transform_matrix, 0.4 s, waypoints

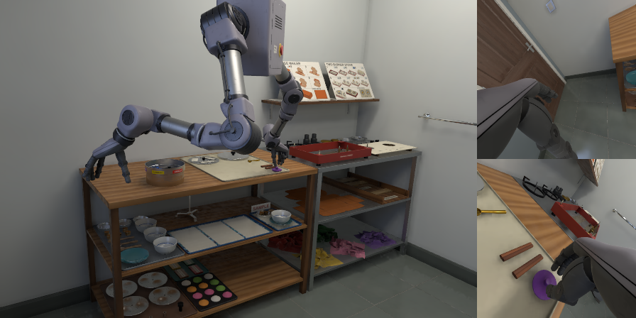R 17 -736 46, -2 -3 -100, -40 -92 4, 26, tips 15 26 124, 22 67 125, 5 67 125, -11 40 66, -27 38 60. L 354 346 232, 0 0 -100, -100 0 0, 96, tips 15 12 123, 26 -105 124, 5 -106 125, -16 -106 122, -40 -102 103. Base. Camera -342 1361 593, 26 -93 -24, -96 -28 3
right matrix: 0.918 -0.396 -0.018 0.017 -0.396 -0.917 -0.034 -0.736 -0.003 0.039 -0.999 0.046; gripper: 0.026; thumb: 0.015 0.026 0.124; index: 0.022 0.067 0.125; middle: 0.005 0.067 0.125; ring: -0.011 0.040 0.066; little: -0.027 0.038 0.060
left matrix: 0.000 -1.000 0.001 0.354 -1.000 0.000 0.001 0.346 -0.001 -0.001 -1.000 0.232; gripper: 0.096; thumb: 0.015 0.012 0.123; index: 0.026 -0.105 0.124; middle: 0.005 -0.106 0.125; ring: -0.016 -0.106 0.122; little: -0.040 -0.102 0.103
base: 0.000 0.000 0.000

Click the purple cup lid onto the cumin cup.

right matrix: 0.918 -0.396 -0.020 0.019 -0.396 -0.917 -0.037 -0.736 -0.004 0.041 -0.999 0.039; gripper: 0.022; thumb: 0.015 0.029 0.124; index: 0.022 0.064 0.125; middle: 0.005 0.064 0.125; ring: -0.012 0.040 0.065; little: -0.027 0.038 0.059
left matrix: 0.000 -1.000 0.000 0.354 -1.000 0.000 0.000 0.346 0.000 0.000 -1.000 0.232
